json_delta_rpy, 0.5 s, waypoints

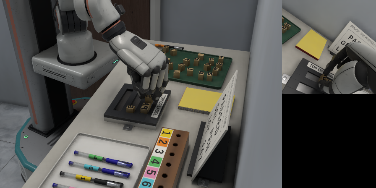R 604 -296 57, 2 -1 -100, 99 15 2, 2, tips 30 47 177, 30 84 178, 7 57 90, -14 54 83, -30 53 78. Camera 1029 -981 598, -46 70 -55, 84 54 -2

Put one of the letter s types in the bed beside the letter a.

{"arm": {"position": {"x": 1.0, "y": -4.1, "z": -3.2}, "rotation": {"roll": 0.0, "pitch": 1.0, "yaw": 1.7}, "grip": 0.00, "thumb": {"thumb_x": 0.5, "thumb_y": 6.2, "thumb_z": -1.6}, "index": {"index_x": -0.5, "index_y": -6.0, "index_z": -1.9}, "middle": {"middle_x": 0.0, "middle_y": 0.0, "middle_z": -0.1}, "ring": {"ring_x": -0.2, "ring_y": 0.0, "ring_z": 0.0}, "little": {"little_x": 0.7, "little_y": 0.1, "little_z": 0.0}}}
